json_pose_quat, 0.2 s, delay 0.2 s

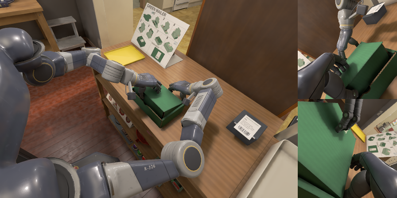R 615 35 908, 8 15 -99, -16 98 13, 70, tips 15 4 125, 20 89 125, 4 89 125, -12 90 122, -27 91 108. L 473 74 971, 24 5 -97, -96 17 -23, 59, tips 16 -8 124, 21 -83 125, 4 -81 125, -12 -75 121, -28 -77 109. Base. Camera 204 -292 1485, 37 51 -77, 86 -51 7
{"right": {"position": [0.615, 0.035, 0.908], "rotation": [0.044, -0.080, 0.993, 0.071], "gripper": 0.070, "thumb": [0.015, 0.004, 0.125], "index": [0.020, 0.089, 0.125], "middle": [0.004, 0.089, 0.125], "ring": [-0.012, 0.090, 0.122], "little": [-0.027, 0.091, 0.108]}, "left": {"position": [0.473, 0.074, 0.971], "rotation": [0.108, -0.641, 0.757, -0.061], "gripper": 0.059, "thumb": [0.016, -0.008, 0.124], "index": [0.021, -0.083, 0.125], "middle": [0.004, -0.081, 0.125], "ring": [-0.012, -0.075, 0.121], "little": [-0.028, -0.077, 0.109]}, "base": [0.000, 0.000, 0.000]}

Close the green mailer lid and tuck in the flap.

{"right": {"position": [0.615, 0.034, 0.908], "rotation": [0.045, -0.082, 0.993, 0.070], "gripper": 0.043, "thumb": [0.015, 0.019, 0.125], "index": [0.021, 0.076, 0.125], "middle": [0.004, 0.077, 0.125], "ring": [-0.012, 0.079, 0.122], "little": [-0.027, 0.080, 0.109]}, "left": {"position": [0.458, 0.072, 0.962], "rotation": [0.042, -0.643, 0.765, -0.020], "gripper": 0.051, "thumb": [0.015, -0.013, 0.124], "index": [0.021, -0.080, 0.125], "middle": [0.004, -0.080, 0.125]}}
